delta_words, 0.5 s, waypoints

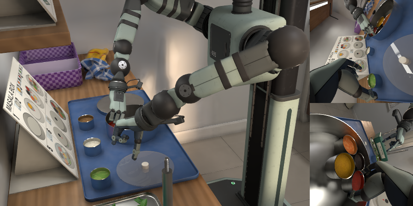R -158 611 1071, -29 96 -5, 20 1 -98, 35, tips 13 6 104, 13 70 105, 5 38 53, -9 36 47. L -105 538 814, -31 94 -13, 71 15 -68, 47, tips 12 2 105, 12 -80 105, 5 -36 63, -8 -34 55. Base. Camera 655, -2 44 90, 100 4 0

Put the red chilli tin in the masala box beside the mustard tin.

R down 1 away 1 ccw 1 open 4t500497500i500502500m500500500r500500500 L left 17 down 5 near 1 cw 6 tipright 4 close 1t500500500i500500500m500500499r500500500 B500500500
